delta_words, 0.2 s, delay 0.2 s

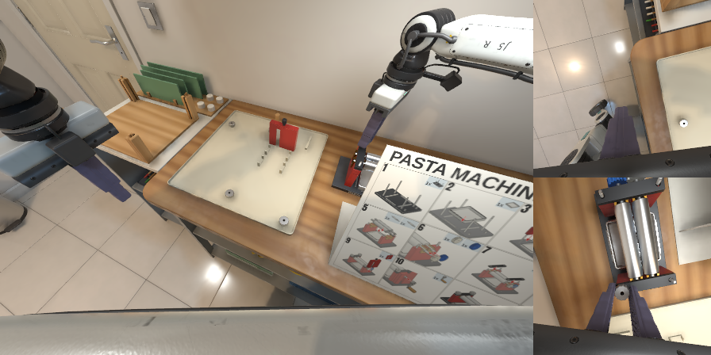R 292 367 418, 0 100 0, -70 0 -71, 25. L -296 320 203, 1 100 0, 49 0 87, 0. Base. Camera 488, 0 80 61, 100 0 0

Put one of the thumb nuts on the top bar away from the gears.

R down 1 open 13 L right 0 B500500500
